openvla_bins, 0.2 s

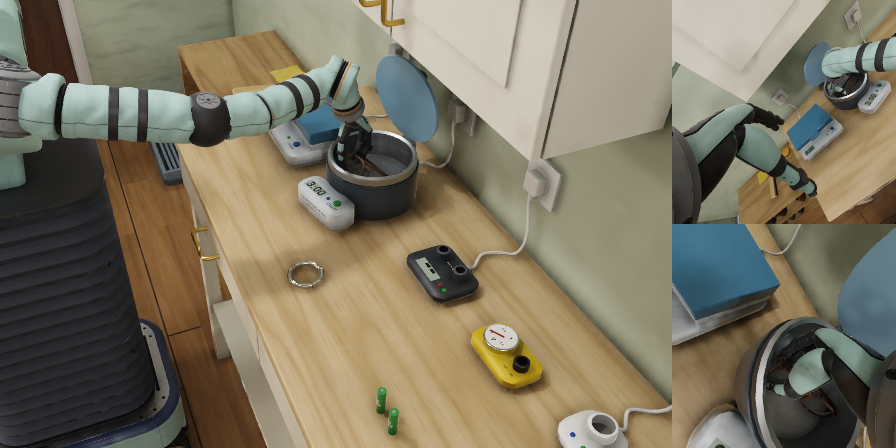R 27 -141 1463, -25 85 46, 76 -12 64, 23, tips 12 21 104, 18 57 105, 4 57 105. L -280 -455 1298, -1 77 64, -92 24 -30, 81, tips 13 10 103, 18 -89 104, 3 -89 105. Camera 900, 0 -77 -64

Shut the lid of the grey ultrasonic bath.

132 126 130 137 136 121 74 128 128 128 128 128 128 128 128 128 128 128 128 128 128 128 255 128 128 128 128 128 128 128 128 128
